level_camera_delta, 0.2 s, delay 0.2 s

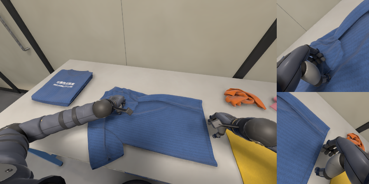R 345 487 244, 0 100 0, 20 0 98, 47, tips 15 16 124, 21 78 125, 4 78 125, -12 79 121, -28 81 110. L -98 527 392, 4 99 16, -19 17 -97, 40, tips 15 -20 125, 21 -74 126, 4 -74 125, -13 -75 122, -27 -77 109. Base. Head 12 45. Camera 1356, 0 71 71, 100 0 0

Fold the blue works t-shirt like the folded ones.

R500500500500500500501t500500500i500500500m500500500r500500500l500500500 L495479495498500501503t500501500i500499500m500499500r500499500l500499500 B500500500
